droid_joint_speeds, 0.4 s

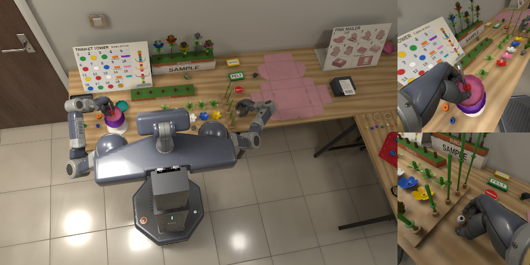R joints 76 53 -62 34 92 -77 -64, 421 -510 15, -11 41 -91, 97 26 0, 25, tips 15 19 125, 15 75 125, 6 43 74, -10 40 66, -21 39 60. L joints 77 45 -66 98 80 -87 -13, 428 249 192, -21 -37 -90, -87 50 0, 10, tips 16 -28 125, 16 -61 126, 7 -44 68, -10 -41 60, -22 -40 55. Torso joints 591. Base. Camera -390 35 1685, 38 -15 -91, -17 -98 8

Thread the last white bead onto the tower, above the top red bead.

[0.00, 0.00, 0.00, 0.00, 0.00, 0.00, 0.00, 0.91, -0.001, 0.013, -0.002, -0.002, -0.008, 0.000, 0.000, 0.000, 0.000, 0.000, 0.000, 0.000, 0.000, 0.000, 0.000, -0.01, 0.00, 0.00, -0.01, 0.00, 0.00, 0.00, 1.00, 0.002, 0.009, 0.003, -0.002, -0.007, 0.004, 0.000, 0.000, 0.000, 0.000, 0.000, 0.000, 0.000, 0.000, 0.000, 0.000, 0.000, 0.000, 0.000]
